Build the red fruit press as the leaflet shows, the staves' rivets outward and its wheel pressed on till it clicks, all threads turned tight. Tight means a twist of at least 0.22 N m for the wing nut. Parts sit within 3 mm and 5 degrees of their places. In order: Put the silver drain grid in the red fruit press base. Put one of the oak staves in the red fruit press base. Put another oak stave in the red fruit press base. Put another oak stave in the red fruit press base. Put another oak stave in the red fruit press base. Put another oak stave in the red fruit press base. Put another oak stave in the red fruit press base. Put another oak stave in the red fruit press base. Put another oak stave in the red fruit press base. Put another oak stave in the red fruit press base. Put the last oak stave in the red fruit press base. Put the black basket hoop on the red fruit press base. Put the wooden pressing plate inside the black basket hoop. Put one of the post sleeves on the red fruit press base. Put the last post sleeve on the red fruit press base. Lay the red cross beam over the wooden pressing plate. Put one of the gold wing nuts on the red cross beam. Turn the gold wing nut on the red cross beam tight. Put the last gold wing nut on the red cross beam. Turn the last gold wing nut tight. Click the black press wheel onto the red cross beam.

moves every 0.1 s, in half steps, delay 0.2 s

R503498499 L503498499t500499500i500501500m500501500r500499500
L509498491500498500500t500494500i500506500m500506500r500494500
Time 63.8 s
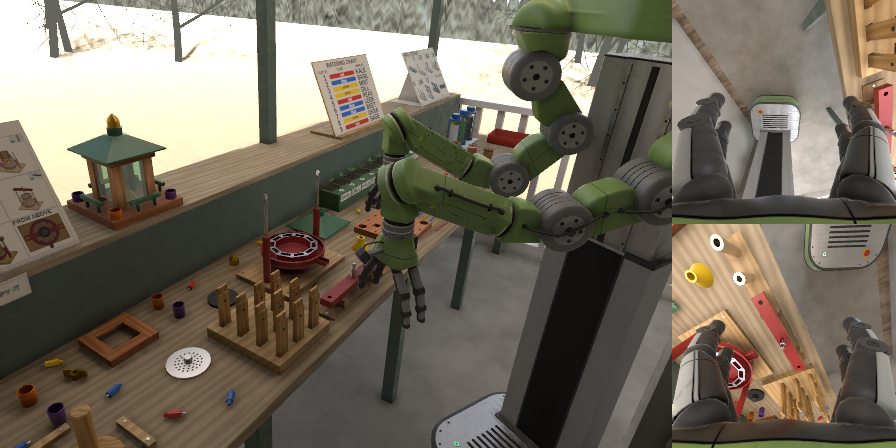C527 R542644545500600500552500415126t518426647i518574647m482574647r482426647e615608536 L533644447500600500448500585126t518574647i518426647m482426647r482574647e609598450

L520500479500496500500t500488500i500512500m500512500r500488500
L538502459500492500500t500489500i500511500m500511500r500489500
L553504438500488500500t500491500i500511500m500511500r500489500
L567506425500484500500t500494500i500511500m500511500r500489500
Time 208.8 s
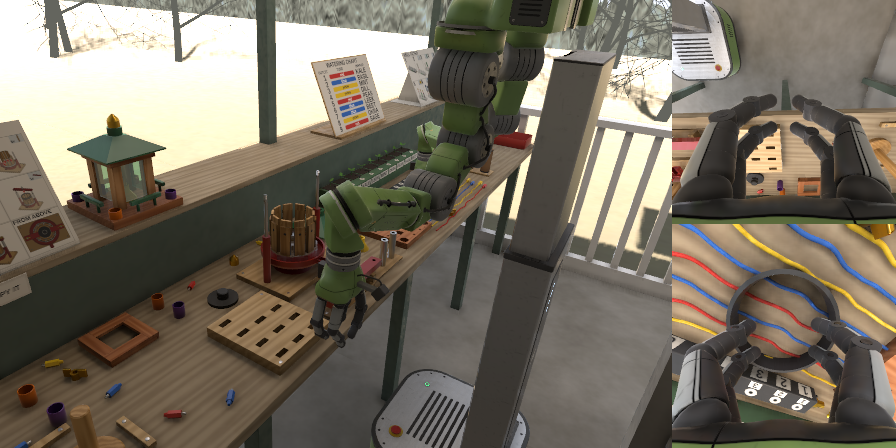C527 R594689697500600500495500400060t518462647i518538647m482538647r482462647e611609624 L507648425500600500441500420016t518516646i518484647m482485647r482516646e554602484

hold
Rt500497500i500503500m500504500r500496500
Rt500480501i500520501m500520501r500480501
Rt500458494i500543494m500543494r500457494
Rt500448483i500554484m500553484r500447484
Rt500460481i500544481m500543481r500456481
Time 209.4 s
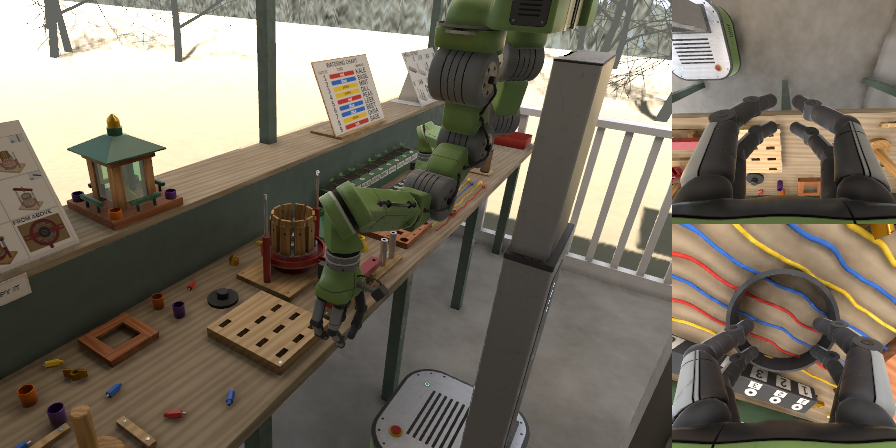C527 R594689697500600500495500400073t518455647i518544648m482545648r482456648e611609624 L507649425500600500441500420016t518516646i518484647m482485647r482516646e554602483

Ri500524486
Rt500489492
Rt500495495r500498498
Rt500499498
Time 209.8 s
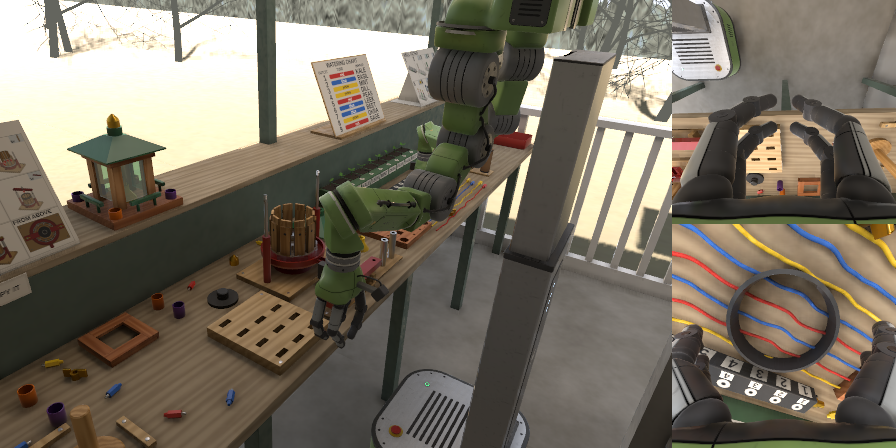C527 R594689697500600500495500400126t518405633i518600631m482599631r482400631e611609624 L507649425500600500441500420016t518516646i518484647m482485647r482516647e554602483

hold
R503504499t500505504i500494504m500493504r500506504
R505516498t500511509i500488508m500487508r500512508
R505526498t500511509i500487508m500487508r500513508
R504528500t500506505i500491506m500495503r500509506
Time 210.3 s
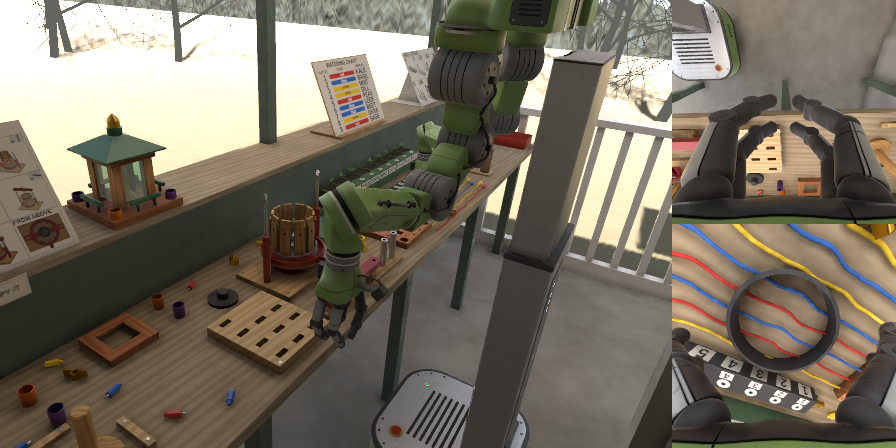C527 R594690697500600500495500400126t518400628i518601630m482600630r482399630e611609624 L507649425500600500441500420016t518516646i518484647m482485647r482516646e554602483

R503518499t500504504i500498501m500496503r500502501
R501508498t500502501i500496502m500497502r500504502
Rt500509504i500486507m500486507r500514507
Rt500501501i500499501m500500501r500501501
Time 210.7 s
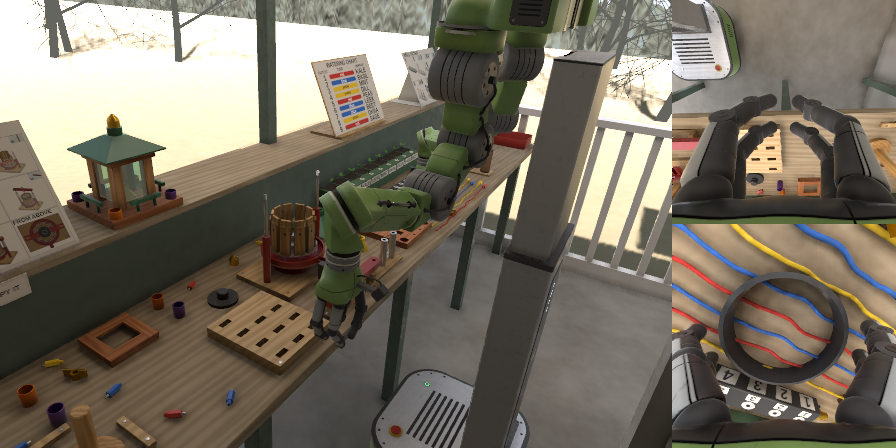C527 R594695697500600500495500400126t518411638i518589638m482588638r482412638e611609625 L507649425500600500441500420016t518516646i518484647m482485647r482516646e554602483

Rt500503502i500498502m500498502r500502502
Rt500502502i500499502m500499502r500501502
Rt500505503i500496503m500494503r500504503
Rt500504503i500494504m500494504r500506504
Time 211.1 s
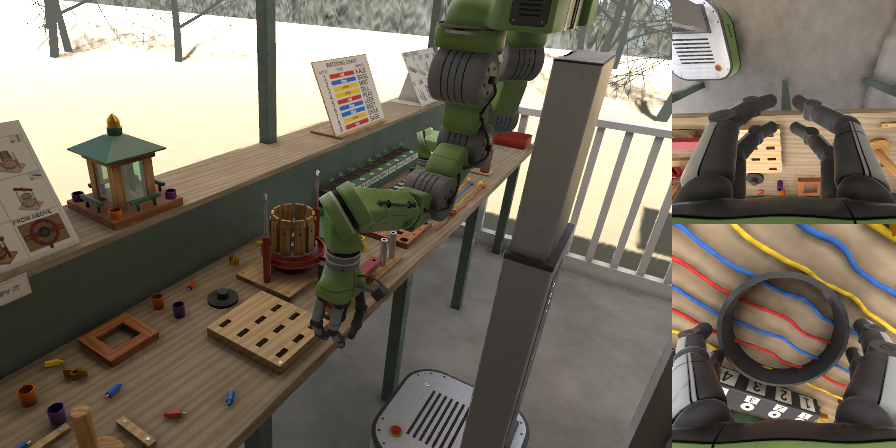C527 R594695697500600500495500400126t518415640i518584641m482584641r482417641e611609625 L507649425500600500441500420016t518516646i518484647m482485647r482516646e554602483

Rt500504503i500493504m500494504r500507504
Rt500504502i500493503m500495503r500507503
Rt500504502i500492501m500492501r500503501
Rt500504502i500498501m500497501
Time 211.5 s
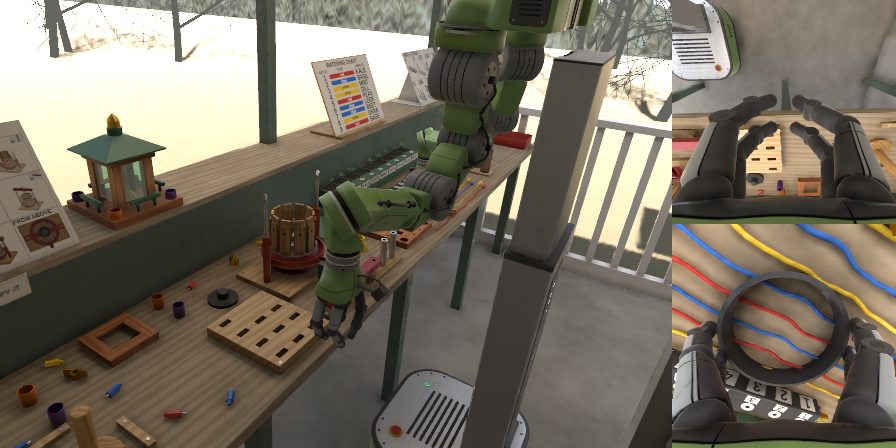C527 R594695697500600500495500400126t518421644i518578645m482578645r482422645e611609625 L507649425500600500441500420016t518516646i518484647m482485647r482516646e554602483

Rt500503501i500493503m500491504r500511504
Rt500516504i500474507m500473507r500530508
Rt500528506i500454507m500453507r500547507
Rt500531506i500448505m500447505r500553505
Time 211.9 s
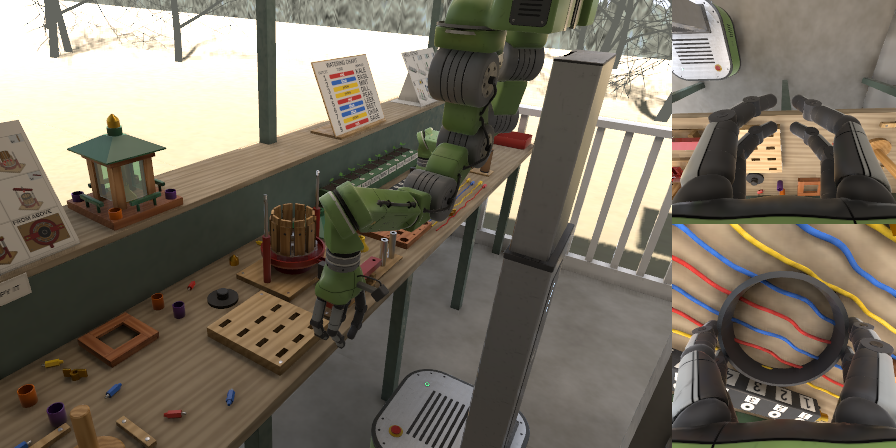C527 R594695697500600500495500400126t518423645i518575646m482576646r482424645e611609625 L507649425500600500441500420016t518516646i518484647m482485647r482516646e554602483

R503490499r500553505
R503474499i500450504r500552505
R502448501
R501422498
R495402493
